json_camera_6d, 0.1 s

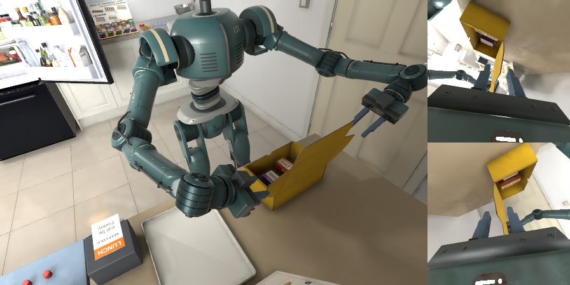R 109 110 575, 69 8 72, -50 -67 55, 37. L 447 -43 720, -69 71 15, 54 64 -54, 36. Base. Camera 1513, -8 -77 -63
{"right": {"position": [0.109, 0.110, 0.575], "rotation": [-0.523, 0.741, 0.421, -0.504, -0.667, 0.549], "gripper": 0.037}, "left": {"position": [0.447, -0.043, 0.720], "rotation": [0.479, 0.288, 0.829, 0.544, 0.644, -0.538], "gripper": 0.036}, "base": [0.000, 0.000, 0.000]}

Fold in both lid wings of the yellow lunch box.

{"right": {"position": [0.129, 0.113, 0.596], "rotation": [-0.528, 0.733, 0.429, -0.497, -0.677, 0.543], "gripper": 0.024}, "left": {"position": [0.428, -0.021, 0.725], "rotation": [0.482, 0.283, 0.829, 0.537, 0.652, -0.535], "gripper": 0.024}, "base": [0.000, 0.000, 0.000]}
